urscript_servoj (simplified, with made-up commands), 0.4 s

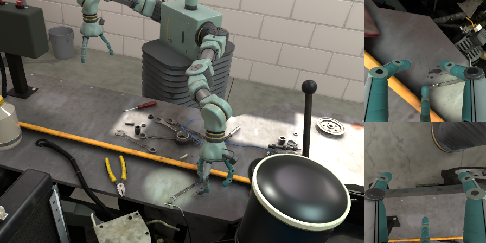R joints 113 25 -97 90 -107 114 117, 507 -106 120, 0 0 -100, 0 100 0, 142, tips 0 -82 147, 71 41 147, -71 41 147. L joints 87 29 70 35 83 96 -68, 546 719 12, 19 29 -94, 89 35 28, 69, tips 0 43 146, 37 -21 145, -37 -21 145. Torso joints 179. Camera 1146 1161 796, -56 -57 -60, -75 65 9
right: servoj([1.9667, 0.4399, -1.6848, 1.5780, -1.8726, 1.9907, 2.0439])
right: rq_move(0)
right: set_thumb([0.000, -0.082, 0.147])
right: set_index([0.071, 0.041, 0.147])
right: set_middle([-0.071, 0.041, 0.147])
left: servoj([1.5158, 0.5111, 1.2145, 0.6170, 1.4433, 1.6766, -1.1897])
left: rq_move(130)
left: set_thumb([0.000, 0.043, 0.146])
left: set_index([0.037, -0.021, 0.145])
left: set_middle([-0.037, -0.021, 0.145])
set_torso([0.179])

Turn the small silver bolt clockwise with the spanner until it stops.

left: servoj([1.5316, 0.5176, 1.2038, 0.5979, 1.4332, 1.6836, -1.1850])
left: rq_move(124)
left: set_thumb([0.000, 0.043, 0.145])
left: set_index([0.037, -0.022, 0.145])
left: set_middle([-0.041, -0.025, 0.147])
